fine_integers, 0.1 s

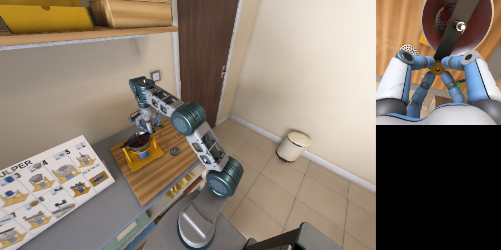R 534 -112 205, 0 0 -100, 89 -46 0, 24, tips 0 -22 156, 21 0 155, 0 21 156, -22 0 156. Base. Camera 1 105 701, 54 -52 -66, -70 -72 0
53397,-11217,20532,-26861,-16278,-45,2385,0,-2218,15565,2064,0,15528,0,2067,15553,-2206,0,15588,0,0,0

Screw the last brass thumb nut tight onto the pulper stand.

53260,-11223,20523,-30008,-9299,-46,896,0,-1872,15428,1437,0,15216,0,1194,15160,-1417,0,15191,-10,0,0
